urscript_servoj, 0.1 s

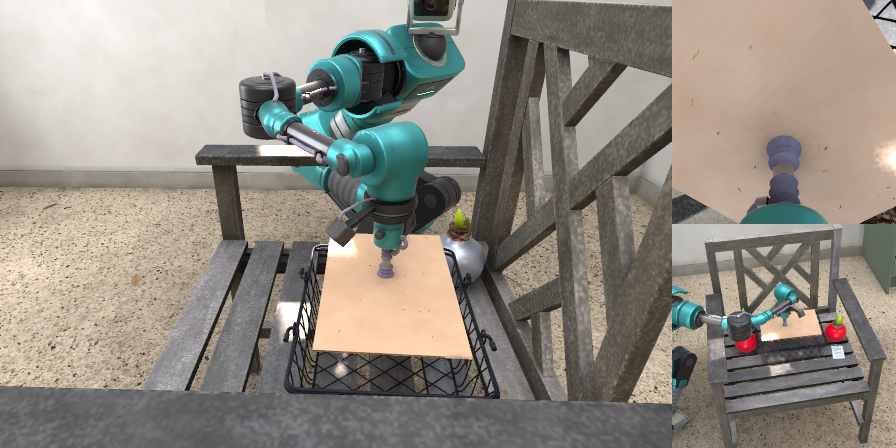R joints 133 82 -87 73 -90 89 -112, 493 -498 130, 0 0 -100, -97 -23 0, 0. Torso joints 50. Camera 817 -894 489, -64 60 -48, 68 73 0
servoj([2.3257, 1.4241, -1.5248, 1.2723, -1.5741, 1.5448, -1.9578])
rq_move(255)
set_torso([0.050])

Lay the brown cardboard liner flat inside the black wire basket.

servoj([2.3039, 1.4224, -1.5304, 1.2697, -1.5690, 1.5180, -1.9675])
